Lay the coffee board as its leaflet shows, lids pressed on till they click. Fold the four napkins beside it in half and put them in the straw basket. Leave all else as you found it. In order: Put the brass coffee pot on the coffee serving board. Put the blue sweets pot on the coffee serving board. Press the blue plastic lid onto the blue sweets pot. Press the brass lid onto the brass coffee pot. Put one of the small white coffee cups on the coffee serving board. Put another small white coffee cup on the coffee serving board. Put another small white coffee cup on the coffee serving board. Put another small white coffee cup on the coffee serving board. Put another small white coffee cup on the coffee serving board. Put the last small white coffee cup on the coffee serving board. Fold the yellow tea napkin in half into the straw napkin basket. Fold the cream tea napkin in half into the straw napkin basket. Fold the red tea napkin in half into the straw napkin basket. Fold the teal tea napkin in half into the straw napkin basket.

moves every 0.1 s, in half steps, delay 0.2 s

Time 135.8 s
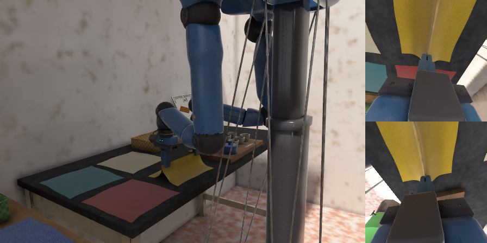C510 R512591576495600503424495565002e591546558 L479592539496600503575505434002e518546467

R484458512511498512500 L487456509508498511500
R481458514511496512500 L484458512509498513500
R479460518509498513500 L481458514509498513500
R479462518509498513500 L482460516509498513500
R479464515510498510500 L481464514511498512500
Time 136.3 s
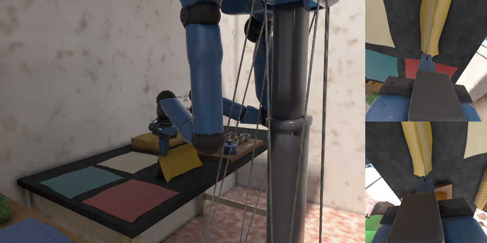C510 R508579579487599510424484563002e590546559 L476580541488599510576515436002e518546468

R484474512509498508500 L486474511509498508500
R490484507 L492482506505498506500
R495492504502500503500
hold
L500500500
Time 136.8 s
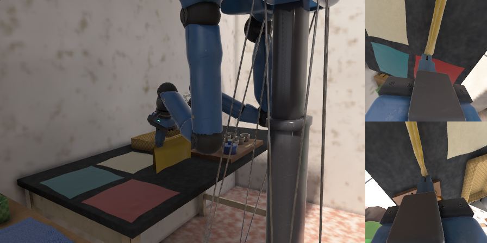C510 R503571583479596517425473560002e588546559 L472571545479596517575527440002e517546468

hold
hold
hold
hold
hold
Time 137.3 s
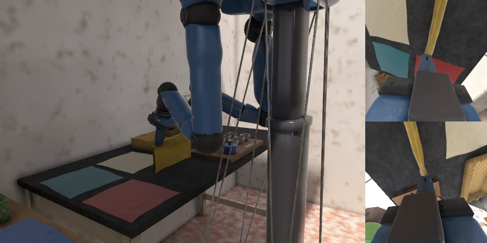C510 R503571583478596517425472560002e588546559 L472571545478596518575528440002e517546469

hold
hold
hold
hold
hold
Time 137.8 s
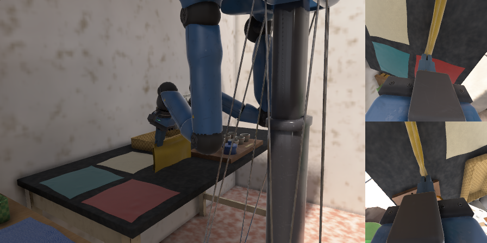C510 R503571583478596517425472560002e588546559 L472571545479596518575528440002e517546469

hold
hold
hold
hold
hold
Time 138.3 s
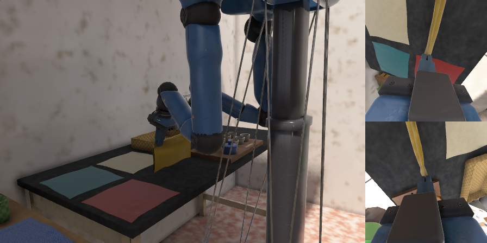C510 R503571583478596517425472560002e588546559 L472571545479596518575528440002e517546469

hold
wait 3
R492494506 L492496506501500502500
R482490513501498502500 L481490514502500503500
R466482525504498505500 L465482523504498505500
R452476533505498506500 L454474532505498506500
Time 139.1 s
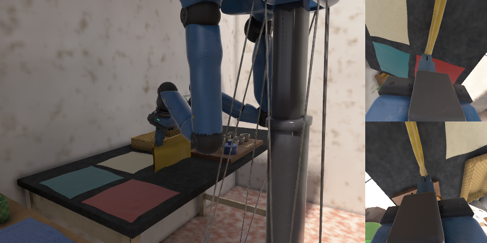C510 R502571584478596517425472560002e587546560 L471571545478596518575528440002e517546469

R444472539506498508500 L446470538506498508500
R442472543506498508500 L444470541506498508500
R442474543506498508500 L444472541506496508500
R442474540506498508500 L442476540506496508500
R442478543508498507500 L442480540506498508500
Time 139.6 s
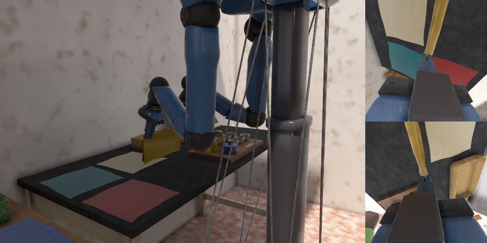C510 R489564593472594521426465558002e574547562 L459564554472594522574535442002e511546480

R440482544508498507500 L442482543506500508500
R440486544505500506500 L442488543505500506500
R440490544504500505500 L440492544504500505500
R440494544504500505500 L440494544504500505500
R440496544504500505500 L442496543504500505500
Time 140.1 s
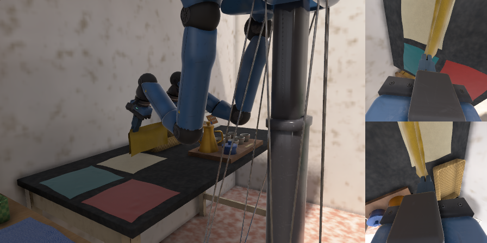C510 R473559605466591525427458554002e559544568 L443559566466591526572543445002e502544493

R442498543504500505500 L442498543504500505500
R442498543505500506500 L442496543504500505500
R440496544505500506500 L442496543504500505500
R440496544504500505500 L442498543504500505500
R440498544504500505500 L442498543504500505500
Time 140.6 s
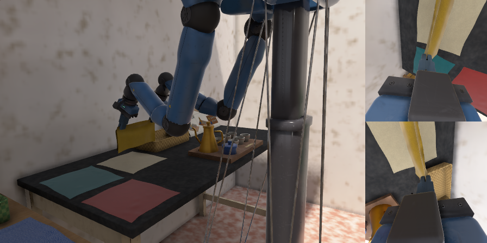C510 R456558617462588528429453553002e546540574 L426558578463588528570547447002e492539504

R440498544504500505500 L442498543504500505500
R440498544504500505500 L442496543504500505500
R442496543504500505500 L442496543504500505500
R444496541504500505500 L444498541504500505500
R447498539504500505500 L448498538505500504500
